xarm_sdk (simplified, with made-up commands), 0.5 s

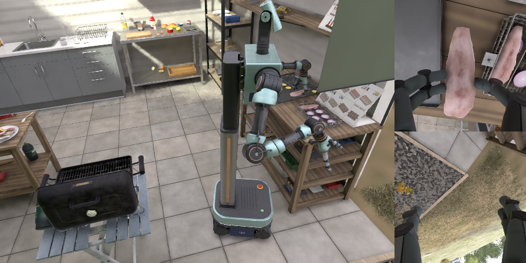R 429 -297 961, 57 0 -82, 46 83 32, 126, tips 0 -75 146, 12 74 147, -12 74 147. L 436 560 892, 1 0 -100, 48 -88 1, 39, tips 0 29 130, 12 -27 130, -12 -28 130. Base. Camera -91 -1350 1870, -14 80 -58, 99 13 -6
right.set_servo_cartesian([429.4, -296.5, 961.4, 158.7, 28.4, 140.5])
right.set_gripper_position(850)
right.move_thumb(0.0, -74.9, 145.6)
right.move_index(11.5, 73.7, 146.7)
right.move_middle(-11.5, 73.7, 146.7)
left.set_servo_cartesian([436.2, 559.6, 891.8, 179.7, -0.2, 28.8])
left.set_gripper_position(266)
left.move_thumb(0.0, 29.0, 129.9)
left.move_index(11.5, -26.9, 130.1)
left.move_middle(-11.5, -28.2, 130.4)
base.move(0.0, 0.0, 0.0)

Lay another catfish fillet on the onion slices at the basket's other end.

right.set_servo_cartesian([429.2, -298.4, 960.8, 158.5, 28.3, 140.5])
right.move_index(11.5, 73.6, 146.8)
right.move_middle(-11.5, 73.6, 146.8)
left.set_servo_cartesian([435.8, 558.3, 893.3, 179.8, -0.3, 28.8])
left.set_gripper_position(168)
left.move_thumb(0.0, 23.3, 127.5)
left.move_index(11.5, -23.3, 128.7)
left.move_middle(-11.5, -23.7, 128.8)
base.move(42.4, -134.9, -5.8)
